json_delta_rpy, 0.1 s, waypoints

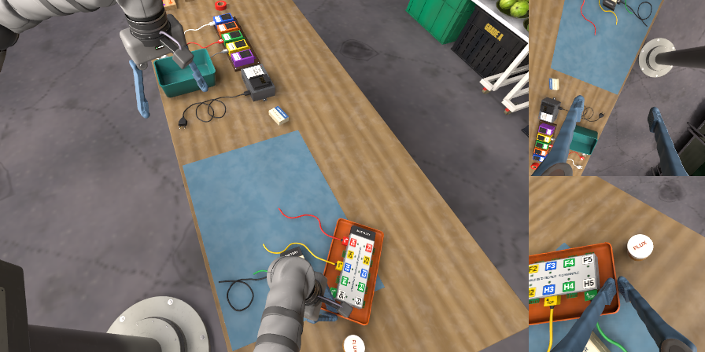R 696 -234 21, 34 -37 -87, -74 -67 0, 5. L 549 276 410, -3 3 -100, -99 -12 2, 124. Camera 515 -240 871, 22 46 -86, 89 -46 -2

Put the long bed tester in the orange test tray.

{"right": {"position": {"x": -0.2, "y": -0.1, "z": 0.5}, "rotation": {"roll": 0.3, "pitch": -0.1, "yaw": 0.5}, "grip": 0.00}, "left": {"position": {"x": 0.8, "y": -0.9, "z": 0.1}, "rotation": {"roll": 0.7, "pitch": 0.0, "yaw": 0.0}}}
